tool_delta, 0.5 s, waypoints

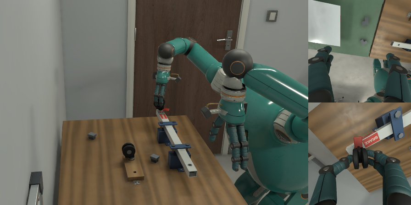R 56 616 1500, -6 99 -8, -24 -10 -97, 28, tips 0 -22 145, 12 22 146, -12 23 146. L 209 463 813, 0 100 0, -31 0 95, 126, tips 0 75 145, 12 -74 147, -12 -74 147. Base. Camera 753, 2 38 92, 100 -5 0

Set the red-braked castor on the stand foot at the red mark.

R504500497503501505488t500499500i500500500m500500500 L499500499500500500500 B500500500
